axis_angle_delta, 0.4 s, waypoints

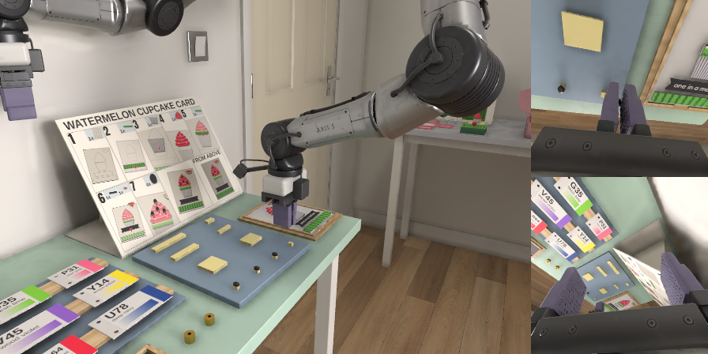R 659 -70 308, 0 0 -100, 0 -100 0, 94. L 236 116 58, 0 0 -100, -93 -37 0, 7. Base. Camera 706 719 417, -54 -77 -33, -82 57 0

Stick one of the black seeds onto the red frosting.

right position: 0.0 0.0 0.0
left position: -4.5 -8.6 0.5; rotation: 0.81 -0.42 -0.41 0.2; gripper: 0.0
base: 0.0 0.0 0.0
